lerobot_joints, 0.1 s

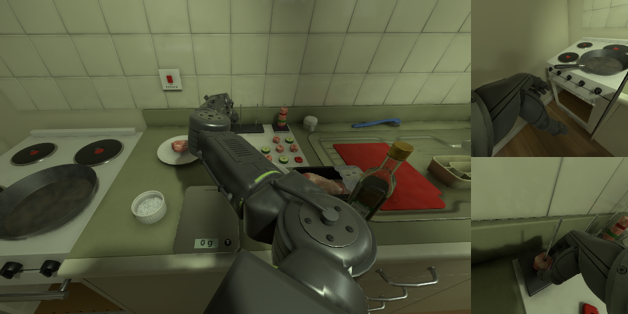R joints 88 22 105 44 -111 -37 54, 552 -712 49, 40 -9 -91, -24 -97 0, 20, tips 13 16 104, 13 59 106, 5 38 52, -8 36 47, -18 35 43. L joints 113 89 -96 125 87 -60 59, 459 294 211, 9 -46 -88, -98 -18 0, 72, tips 13 3 104, 18 -82 105, 4 -82 105, -11 -82 102, -23 -83 89. Torso joints 747. Base. Head -58 40. Camera 99 -73 497, 41 -65 -64, -85 -53 0
{"right_j1.pos": 87.8, "right_j2.pos": 21.9, "right_j3.pos": 104.9, "right_j4.pos": 43.6, "right_j5.pos": -110.9, "right_j6.pos": -36.9, "right_j7.pos": 54.2, "right_grip.pos": 24, "right_thumb_x.pos": 12.7, "right_thumb_y.pos": 16.3, "right_thumb_z.pos": 104.3, "right_index_x.pos": 12.5, "right_index_y.pos": 59.4, "right_index_z.pos": 105.7, "right_middle_x.pos": 5.5, "right_middle_y.pos": 37.9, "right_middle_z.pos": 52.3, "right_ring_x.pos": -8.2, "right_ring_y.pos": 35.7, "right_ring_z.pos": 47.0, "right_little_x.pos": -18.2, "right_little_y.pos": 34.8, "right_little_z.pos": 43.1, "left_j1.pos": 113.3, "left_j2.pos": 89.3, "left_j3.pos": -96.2, "left_j4.pos": 125.2, "left_j5.pos": 87.4, "left_j6.pos": -59.9, "left_j7.pos": 59.1, "left_grip.pos": 90, "left_thumb_x.pos": 12.7, "left_thumb_y.pos": 3.0, "left_thumb_z.pos": 104.2, "left_index_x.pos": 18.0, "left_index_y.pos": -82.0, "left_index_z.pos": 104.9, "left_middle_x.pos": 3.6, "left_middle_y.pos": -82.0, "left_middle_z.pos": 105.2, "left_ring_x.pos": -10.9, "left_ring_y.pos": -82.1, "left_ring_z.pos": 102.0, "left_little_x.pos": -23.2, "left_little_y.pos": -82.5, "left_little_z.pos": 88.7, "t1.pos": 747.2, "forward.pos": 0.0, "left.pos": 0.0, "turn_left.pos": 0.0, "pan.pos": -57.9, "tilt.pos": 39.9}

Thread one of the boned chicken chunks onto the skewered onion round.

{"right_j1.pos": 96.2, "right_j2.pos": 15.2, "right_j3.pos": 112.6, "right_j4.pos": 63.4, "right_j5.pos": -108.0, "right_j6.pos": -28.6, "right_j7.pos": 38.4, "right_grip.pos": 32, "right_thumb_x.pos": 12.7, "right_thumb_y.pos": 11.3, "right_thumb_z.pos": 104.2, "right_index_x.pos": 12.5, "right_index_y.pos": 66.4, "right_index_z.pos": 105.7, "right_middle_x.pos": 5.5, "right_middle_y.pos": 37.9, "right_middle_z.pos": 54.3, "right_ring_x.pos": -8.2, "right_ring_y.pos": 34.7, "right_ring_z.pos": 48.0, "right_little_x.pos": -17.8, "right_little_y.pos": 34.4, "right_little_z.pos": 43.5, "left_j1.pos": 113.1, "left_j2.pos": 89.5, "left_j3.pos": -96.4, "left_j4.pos": 125.4, "left_j5.pos": 87.2, "left_j6.pos": -59.7, "left_j7.pos": 59.1, "left_grip.pos": 90, "left_thumb_x.pos": 12.7, "left_thumb_y.pos": 3.0, "left_thumb_z.pos": 104.2, "left_index_x.pos": 18.1, "left_index_y.pos": -81.8, "left_index_z.pos": 104.9, "left_middle_x.pos": 3.6, "left_middle_y.pos": -82.6, "left_middle_z.pos": 105.2, "left_ring_x.pos": -10.9, "left_ring_y.pos": -82.1, "left_ring_z.pos": 102.0, "left_little_x.pos": -23.1, "left_little_y.pos": -82.7, "left_little_z.pos": 88.6, "t1.pos": 748.9, "forward.pos": 0.0, "left.pos": 0.0, "turn_left.pos": 0.0, "pan.pos": -57.8, "tilt.pos": 39.9}
